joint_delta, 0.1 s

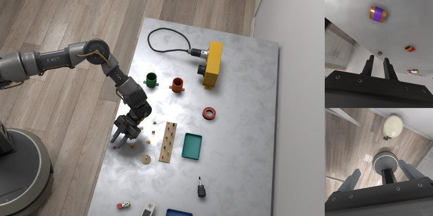R joints 146 -12 -131 97 -28 48 -155, 456 36 275, 0 0 -100, 0 -100 0, 110. L joints -31 96 -8 75 -35 59 25, 366 612 31, 27 -67 -69, 93 37 0, 28. Torso joints 674. Camera 1026 443 1559, -43 25 -87, 40 92 6

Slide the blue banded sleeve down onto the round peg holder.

L424503545502554497529500
